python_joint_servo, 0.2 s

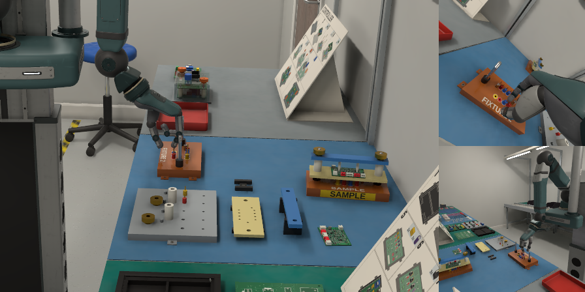R joints -81 42 140 -43 0, 108 405 53, 1 7 -100, 16 99 7, 8, tips 16 30 124, 15 62 125, 6 44 74. Torso joints 748. Base. Camera 1737 320 679, -93 12 -36, 11 99 4
arm.servo_j([-1.415, 0.734, 2.443, -0.754, 0.001])
arm.gripper.move(0.008)
arm.move_thumb(0.016, 0.030, 0.124)
arm.move_index(0.015, 0.062, 0.125)
arm.move_middle(0.006, 0.044, 0.074)
torso.move(0.748)
base.move(0.000, 0.000, 0.000)

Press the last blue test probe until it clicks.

arm.servo_j([-1.415, 0.712, 2.447, -0.724, 0.001])
arm.gripper.move(0.009)
arm.move_index(0.015, 0.064, 0.126)
